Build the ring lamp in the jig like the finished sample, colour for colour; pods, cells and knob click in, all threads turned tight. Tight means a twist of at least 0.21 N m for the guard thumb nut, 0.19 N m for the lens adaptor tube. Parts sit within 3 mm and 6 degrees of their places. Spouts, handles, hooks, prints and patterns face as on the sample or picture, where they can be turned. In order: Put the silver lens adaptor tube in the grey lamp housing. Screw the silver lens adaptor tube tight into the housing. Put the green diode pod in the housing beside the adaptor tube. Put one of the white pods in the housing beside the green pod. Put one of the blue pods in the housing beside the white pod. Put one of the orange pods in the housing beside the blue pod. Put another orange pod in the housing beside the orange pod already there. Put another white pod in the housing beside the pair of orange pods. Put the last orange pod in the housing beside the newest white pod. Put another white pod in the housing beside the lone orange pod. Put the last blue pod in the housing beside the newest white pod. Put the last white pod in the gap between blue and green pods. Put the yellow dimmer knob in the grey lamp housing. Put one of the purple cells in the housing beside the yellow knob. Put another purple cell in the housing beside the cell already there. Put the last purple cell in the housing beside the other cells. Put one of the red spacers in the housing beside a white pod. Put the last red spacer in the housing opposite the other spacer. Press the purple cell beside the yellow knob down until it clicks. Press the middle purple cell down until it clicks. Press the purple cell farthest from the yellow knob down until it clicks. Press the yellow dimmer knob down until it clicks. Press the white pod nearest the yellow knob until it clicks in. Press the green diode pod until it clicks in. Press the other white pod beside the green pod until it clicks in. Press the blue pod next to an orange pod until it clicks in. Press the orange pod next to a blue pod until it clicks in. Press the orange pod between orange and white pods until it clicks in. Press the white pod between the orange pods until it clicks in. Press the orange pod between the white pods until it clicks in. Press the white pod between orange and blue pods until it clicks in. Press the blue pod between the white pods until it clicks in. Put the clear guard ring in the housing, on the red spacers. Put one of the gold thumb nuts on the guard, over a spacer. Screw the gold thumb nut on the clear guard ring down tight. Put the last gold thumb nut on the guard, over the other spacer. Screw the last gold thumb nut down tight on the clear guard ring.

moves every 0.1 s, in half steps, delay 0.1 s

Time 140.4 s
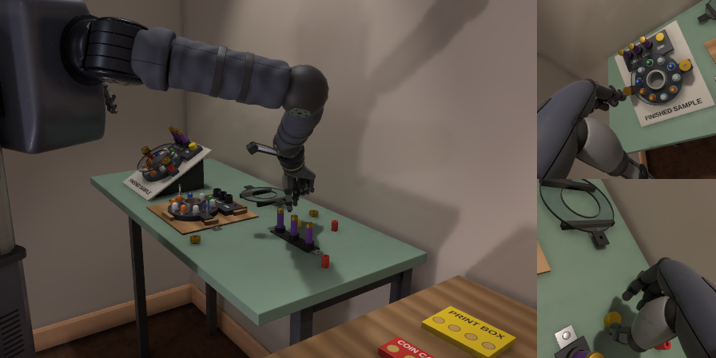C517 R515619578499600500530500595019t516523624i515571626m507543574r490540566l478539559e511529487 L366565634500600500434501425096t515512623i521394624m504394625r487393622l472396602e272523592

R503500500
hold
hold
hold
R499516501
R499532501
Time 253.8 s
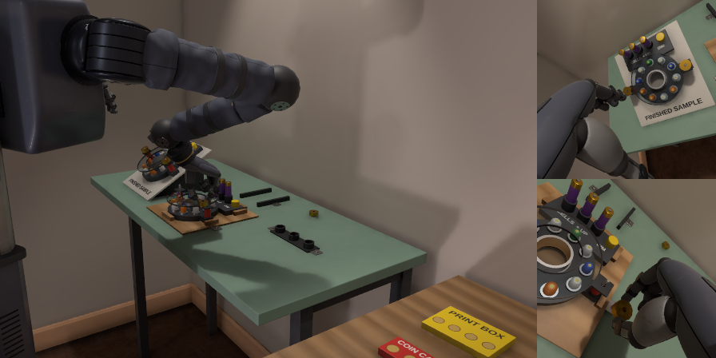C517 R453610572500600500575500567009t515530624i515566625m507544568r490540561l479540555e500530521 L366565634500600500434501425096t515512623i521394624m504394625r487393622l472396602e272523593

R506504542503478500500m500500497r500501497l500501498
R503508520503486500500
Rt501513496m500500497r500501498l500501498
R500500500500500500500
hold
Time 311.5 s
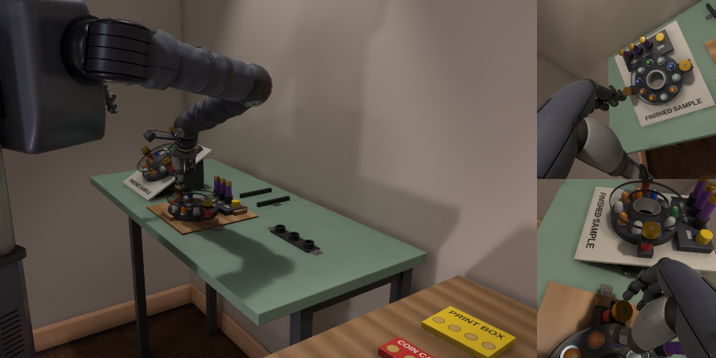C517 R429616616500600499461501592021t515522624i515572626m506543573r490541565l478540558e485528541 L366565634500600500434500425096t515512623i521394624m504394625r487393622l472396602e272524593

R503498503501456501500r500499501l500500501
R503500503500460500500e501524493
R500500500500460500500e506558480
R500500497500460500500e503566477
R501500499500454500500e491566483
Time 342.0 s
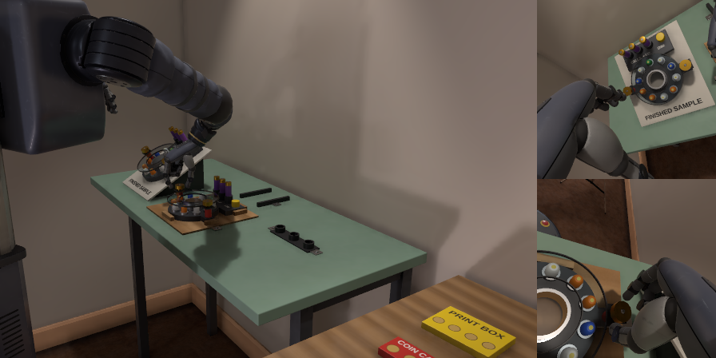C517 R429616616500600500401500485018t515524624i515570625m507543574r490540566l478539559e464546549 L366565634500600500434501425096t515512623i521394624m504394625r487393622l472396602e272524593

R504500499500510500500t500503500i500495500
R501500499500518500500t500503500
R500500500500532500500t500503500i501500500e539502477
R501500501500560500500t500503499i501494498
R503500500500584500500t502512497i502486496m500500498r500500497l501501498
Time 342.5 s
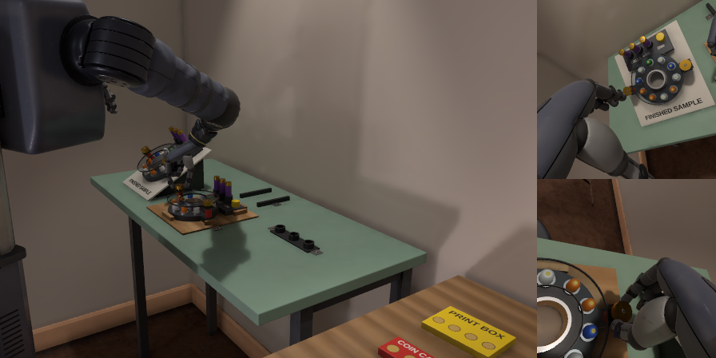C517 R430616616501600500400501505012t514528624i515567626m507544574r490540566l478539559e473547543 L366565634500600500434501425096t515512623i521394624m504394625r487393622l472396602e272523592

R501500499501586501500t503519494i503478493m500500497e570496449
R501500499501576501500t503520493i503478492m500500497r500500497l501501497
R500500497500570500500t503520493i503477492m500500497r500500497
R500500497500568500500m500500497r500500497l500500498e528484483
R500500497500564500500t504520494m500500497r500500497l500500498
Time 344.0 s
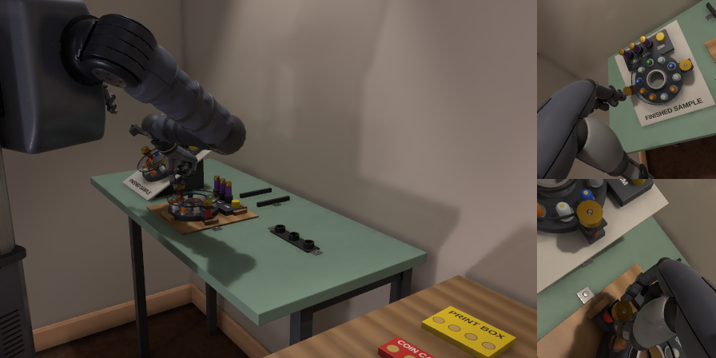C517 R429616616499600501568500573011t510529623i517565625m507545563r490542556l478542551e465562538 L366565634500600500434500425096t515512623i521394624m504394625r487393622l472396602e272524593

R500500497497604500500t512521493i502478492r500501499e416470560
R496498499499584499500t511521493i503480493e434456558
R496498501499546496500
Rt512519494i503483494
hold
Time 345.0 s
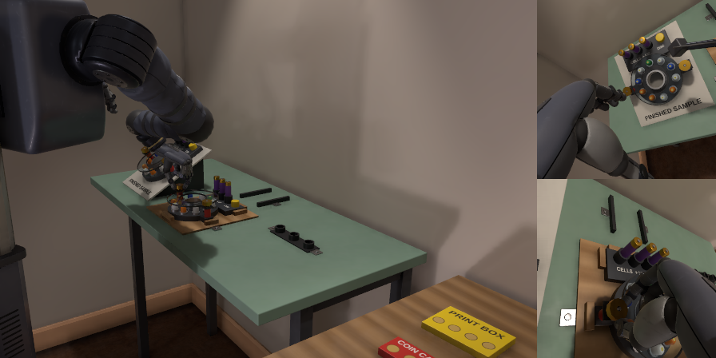C517 R430616614501600500600499508008t511531623i515562625m507545563r490543556l478542551e450556549 L366565634500600500434501425096t515512623i521394624m504394625r487393622l472396602e272523592

R497498506499534501500t510509498i501492498e470476521
R497498506500520500500i501491498
Rt510510497i501490497
Rt510509498i501490497
Rt509507498i501491497
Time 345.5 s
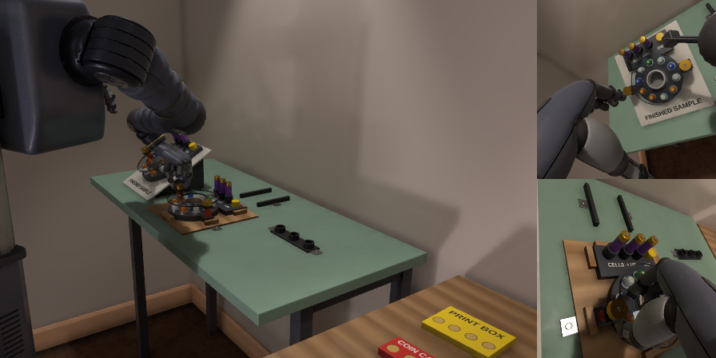C517 R430616615501600500599499490008t512531623i515563625m507545563r490543556l478542551e447553551 L366565634500600500434501425096t515512623i521394624m504394625r487393622l472396602e272524593

R501500501i501492498
hold
R500500503
hold
Rt506505499i501495499
Rt501501500i500499500
Rt500499500i500501500
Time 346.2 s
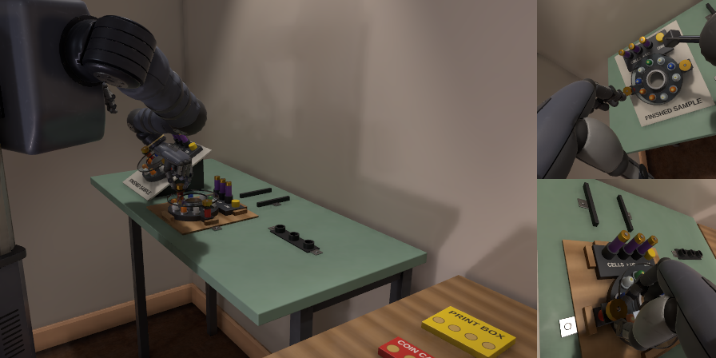C517 R430616614501600500599500490009t512530623i515563625m507545563r490543556l478542551e447553551 L366565634500600500434501425096t515512623i521394624m504394625r487393622l472396602e272524593

Rt501497500i500502500
R499500501t501496500i500503500
Rt502495500i500506500m500500501r500500501l500500501
Rt502493501i500508500m500499505r500498504l501498503
Rt502495501m499498507r500497505l501497504
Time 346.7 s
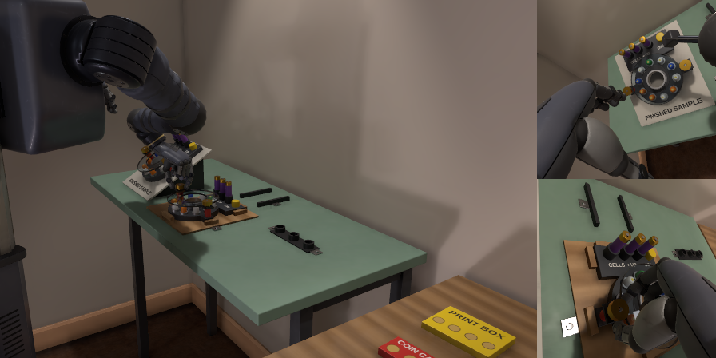C517 R430616615501600500599500490018t513524623i515569625m507544565r490542557l478542552e447553551 L366565634500600500434500425096t515512623i521394624m504394625r487393622l472396602e272524593

Rt502497501m499499507r500498506l500499503
Rm499500506l500499502
R500494500l500500502
R500472503500498500500r500500502
R500448503500494500500m500500501r500500502l500500502e523468511
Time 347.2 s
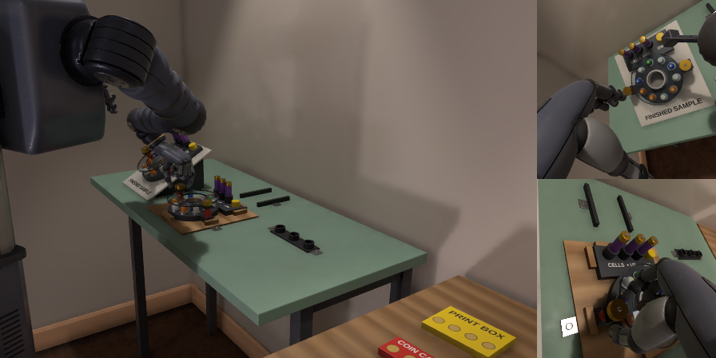C517 R430614615501600500600500490023t515521624i515573625m506543573r490540563l478540556e448552551 L366565634500600500434500425096t515512623i521394624m504394625r487393622l472396602e272524593

R500428500500484500500m500500501r500500502e540452514
R499416496500476500500r500500502l500500502e550448510
R496414487499472501500e551442508
R490416479499472501500e548438505
R487420468500472500500l501500501e545434503
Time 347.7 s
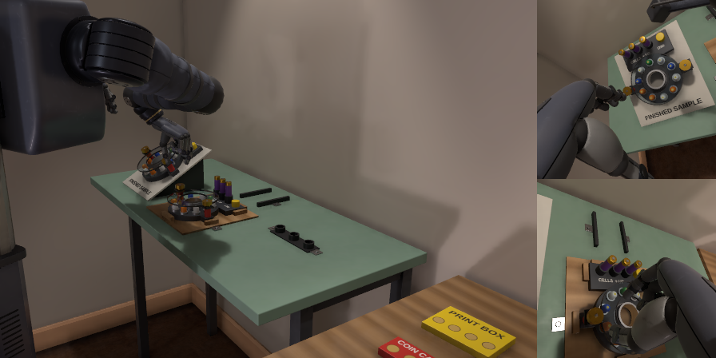C517 R429593613500600500599500511023t515521624i515573625m506543574r490540566l478540559e460538554 L366565634500600500434500425096t515512623i521394624m504394625r487393622l472396602e272524593

R483432463500472500500e541442498
R484458465499472499500e531454497
R488480472497476500500e523466497
R494494486499486501500e514480497
hold
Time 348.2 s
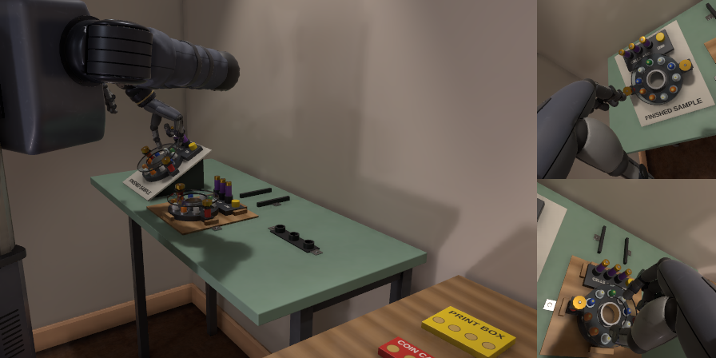C517 R425582605500600500595500532023t515521624i515573625m506543574r490540566l479539559e468526553 L366565634500600500434500425096t515512623i521394624m504394625r487393622l472396602e272524593

hold
R501510504500484500500t500501500e507488499
R503520508500470500500t501504499i500497499e518484493
R504524510500464500500t500501500i499499500
R504524510500464500500
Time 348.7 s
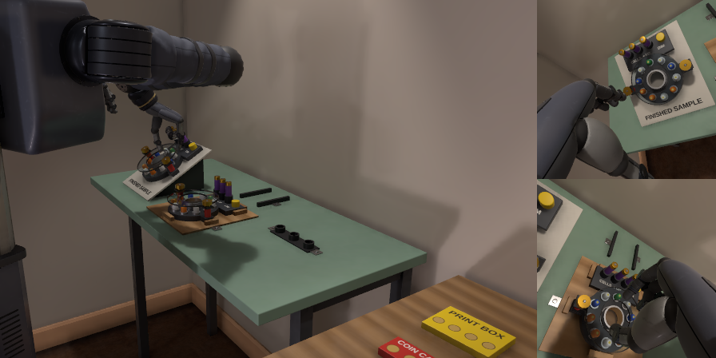C517 R425586607500600500587500549020t515523624i515572625m506543574r490540566l479539559e470524552 L366565634500600500434501425096t515512623i521394624m504394625r487393622l472396602e272524593

R506524508500464500500
R504524510500464500500t500499500
R504526510500464500500i500499500
R504524510500464500500e523500486
R506524508500464500500e523496486
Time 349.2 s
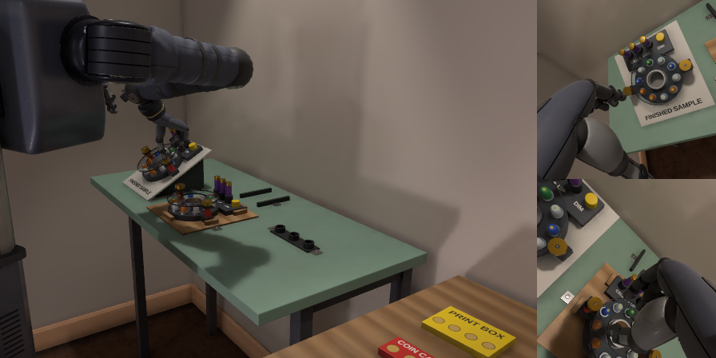C517 R427593609501600500566500575022t515521624i515573625m506543574r490540566l479539559e476525548 L366565634500600500434501425096t515512623i521394624m504394625r487393622l472396602e272524593

R506524511501464501500e524496484
R506524511501464501500
R504524510500464500500
R504524510500464500500
R504524510500464500500
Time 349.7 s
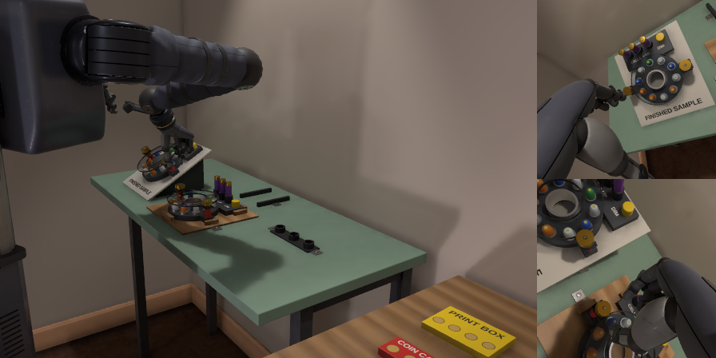C517 R428599612501600500537500593022t515521624i515573625m506543574r490540566l479539559e481525544 L366565634500600500434500425096t515512623i521394624m504394625r487393622l472396602e272524592

R506524508501464501500
R504524510501464501500
R506524511500464500500e510496493
R504524510500464500500e507494496
R506522511500466500500e507494496
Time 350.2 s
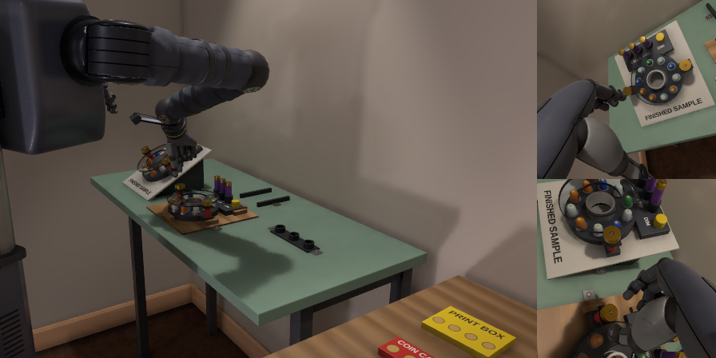C517 R429606615501600500504500600022t515521624i515573625m506543574r490540566l479539559e485526542 L366565634500600500434500425096t515512623i521394624m504394625r487393622l472396602e272524593

R504526510499466501500
R503530506501466501500
R501534501501468501500
R501534499500480500500
R500526500
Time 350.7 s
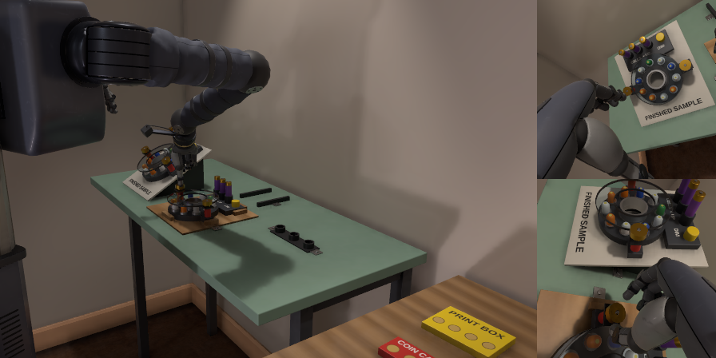C517 R430614616500600500476500597022t515521624i515573625m506543574r490540566l479539559e484527542 L366565634500600500434501425096t515512623i521394624m504394625r487393622l472396602e272524593

R499516499
hold
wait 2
R501498499500502500500t500505500i500495500
R500498497500506500500
R499498499500508500500i500495500
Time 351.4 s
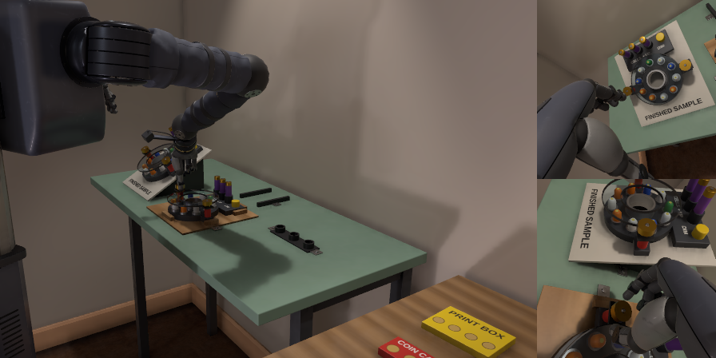C517 R430616616500600500477500597018t515523624i515571625m506543574r490540566l479539559e484529541 L366565634500600500434500425096t515512623i521394624m504394625r487393622l472396602e272524593

R499500499500510500500t500504500i500495500
R500500500500518500500t500504500i500495500
R500500500500530500500t501500500i500498500e494514500
R500500500500558500500t501508498i501491497m500500499r500500499l500500499
R500500500500584500500t502516495i503482494m500500497r500500497l500500497e466538514
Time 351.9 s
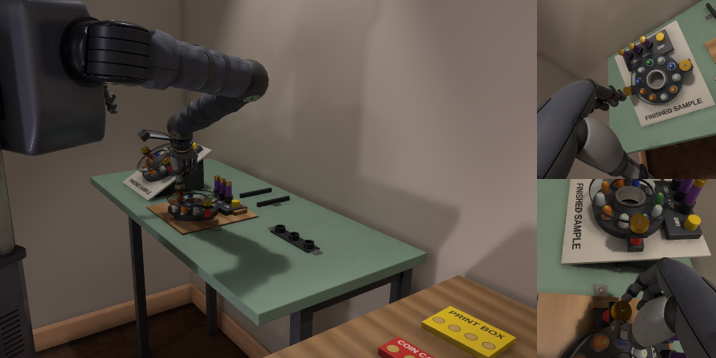C517 R430616616500600500497500600014t515527625i515567626m506543574r490540566l479539559e483533541 L366565634500600500434501425096t515512623i521394624m504394625r487393622l472396602e272524593

R499500499500596500500t502520494i503481494
R500498500501592499500t504520493i503480493m500500497r500500497
R499498499501560499500m500500497r500500497l501501498
Rt510520493m500500497l501501498e482502510
Rt512520494m500500497r500500497l501501498
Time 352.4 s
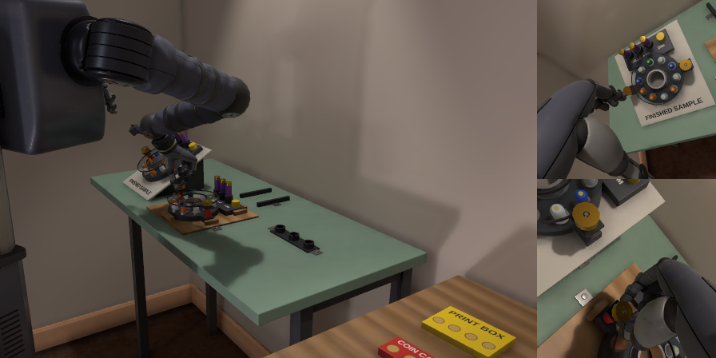C517 R429616616500600501561500579008t508530623i517564625m506543569r490540561l479540556e473541546 L366565634500600500434500425096t515512623i521394624m504394625r487393622l472396602e272524593

Rt514519494m500500497r500500497l500500498
R501498499499502499500
R501498499497510500500t514520494m500500497r500501498l500500498
R501498499499520501500
R501498499500532500500t515521493i501482493m500501498r499501498l500501498
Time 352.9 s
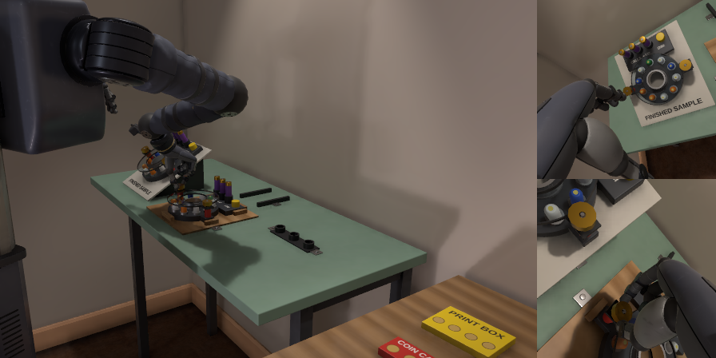C517 R430616616500600500564500576009t509530623i517563625m506543565r491540558l479541553e471541547 L366565634500600500434500425096t515512623i521394624m504394625r487393622l472396602e272524593

R499498499500538500500
R499498499500528500500
Rt514521493i501482494m500501499r500502499
hold
hold
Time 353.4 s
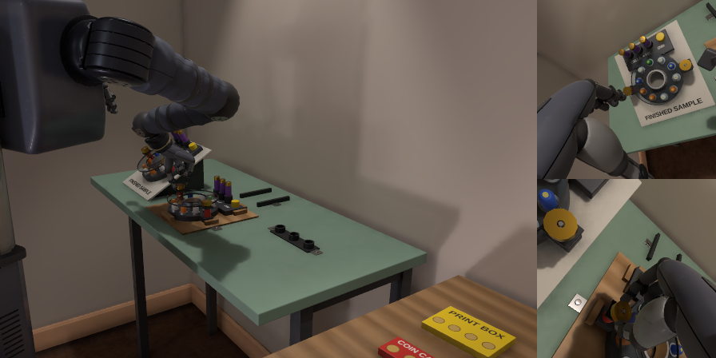C517 R430616616500600500579500562010t511529623i517564625m506545563r490542556l478541551e467544548 L366565634500600500434500425096t515512623i521394624m504394625r487393622l472396602e272524593

R501500499500510500500t515521493
R500500500500520500500
R499498499500532500500e472524503
R497498500500538500500t515521493i502483494e463536500
R496500504500528500500t513519494i502485495
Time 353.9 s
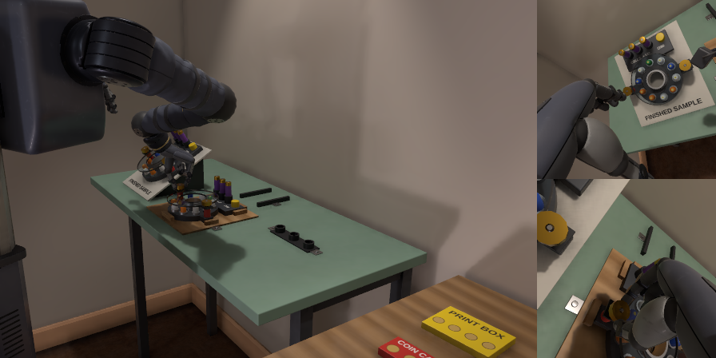C517 R430616615500600500588500548009t513530624i515563625m506545562r490543556l478541551e463548548 L366565634500600500434501425096t515512623i521394624m504394625r487393622l472396602e272524593

hold
Rt513518494i502487496
hold
R499500501500500500500
hold
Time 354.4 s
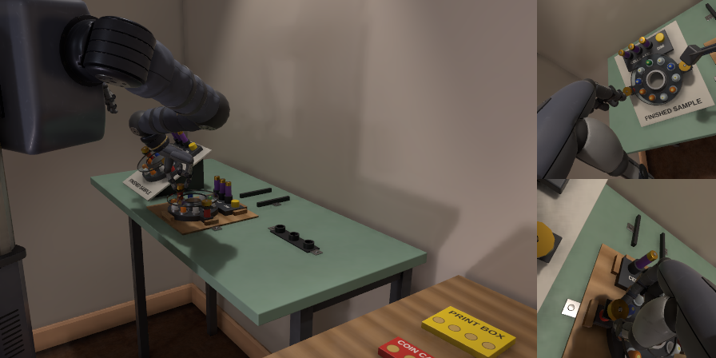C517 R430616615500600499591500541009t513530623i515563625m506545562r490543556l478541551e461549548 L366565634500600500434501425096t515512623i521394624m504394625r487393622l472396602e272524593

hold
R499500504
Rt510514495i501488496
Rt504506499i500495499
Rt500499500i500501500
Rt500498500i500502500
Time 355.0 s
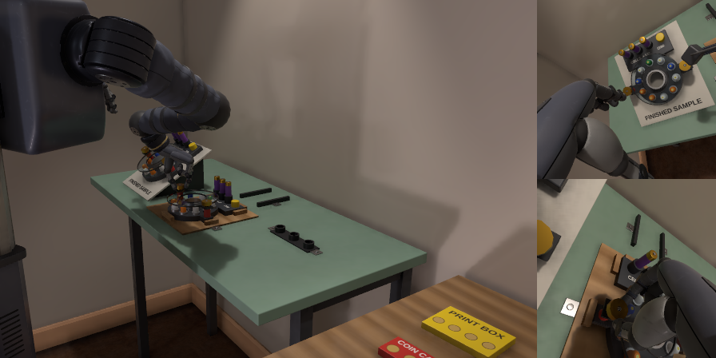C517 R430616615500600499591500541010t513529624i515564625m506545562r490543556l478541551e462549548 L366565634500600500434501425096t515512623i521394624m504394625r487393622l472396602e272524592

Rt501497500i500503500
Rt502497500i500504500
Rt502493500i500507500m500499504r500500503l500500502
Rt502493500m500498507r500499504l500499503
Rt501496501m500498507r500498507l501498506
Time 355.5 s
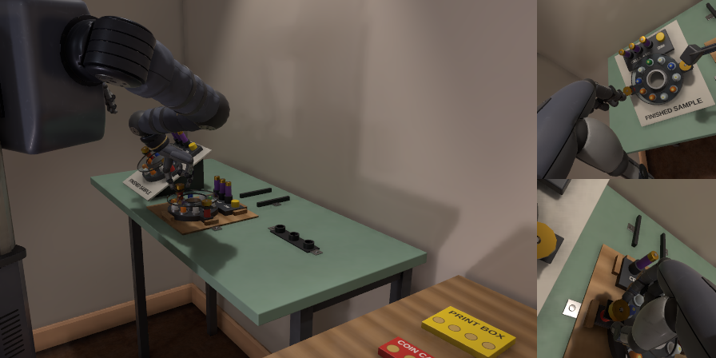C517 R430616615500600499591500541021t514522624i515571625m506544566r490542558l478541553e461549548 L366565634500600500434500425096t515512623i521394624m504394625r487393622l472396602e272524592

Rm500500506
Ri500501501m500501505r500500504l500500503
R499482501r500500502l500500502
R496458504501498501500m500500502r500500502l500500502e508492500
R497434503501488501500m500500501e521480501
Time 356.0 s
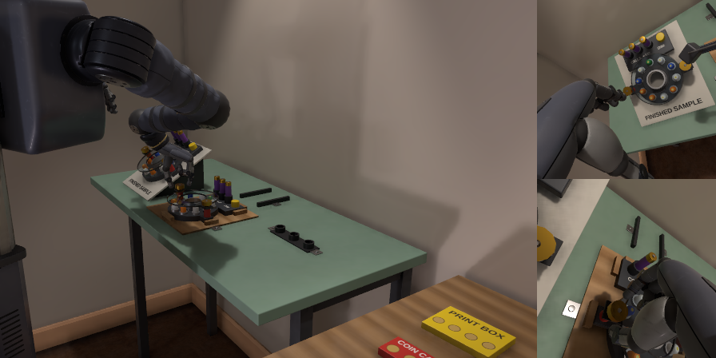C517 R430612616500600500591500541023t515520625i515574626m506544573r490541564l479540558e462548548 L366565634500600500434500425096t515512623i521394624m504394625r487393622l472396602e272524593

R497420500500478500500r500499501e534464500
R496414493500472500500e540456500
R493416482500472500500r500500501e540456497
R488418472500472500500e540458494
R483424463500472500500
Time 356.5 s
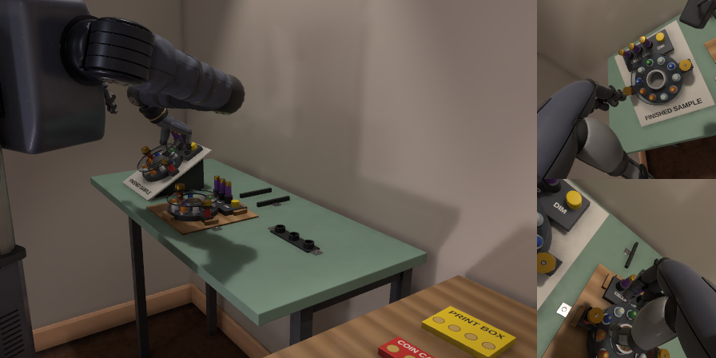C517 R428590613500600500579500562023t515520625i515574626m506544574r490540566l479540559e472538547 L366565634500600500434500425096t515512623i521394624m504394625r487393622l472396602e272523593

R483446463500472500500
R487472468500472500500
R491492480500480500500
R497500492 L500500500
hold
